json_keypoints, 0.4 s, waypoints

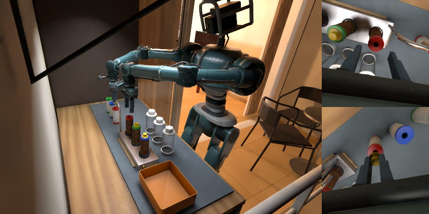R 520 -306 178, 0 1 -100, -33 -94 -1, 16. L 504 -101 213, 0 1 -100, 3 -100 -1, 56. Base. Camera 824 744 671, -47 -77 -44, -87 49 7
{"right": {"points": [520.9, -307.1, 297.9, 526.3, -288.7, 178.0, 514.3, -323.0, 177.7]}, "left": {"points": [504.0, -102.0, 333.4, 505.1, -139.4, 213.2, 502.9, -63.1, 213.7]}, "base": [0.0, 0.0, 0.000]}

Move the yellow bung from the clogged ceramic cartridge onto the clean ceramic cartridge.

{"right": {"points": [518.7, -304.8, 265.3, 521.5, -294.0, 145.4, 514.7, -313.2, 145.3]}, "left": {"points": [501.3, -102.5, 283.5, 502.4, -139.9, 163.2, 500.1, -63.5, 163.7]}, "base": [0.1, -0.1, 0.000]}
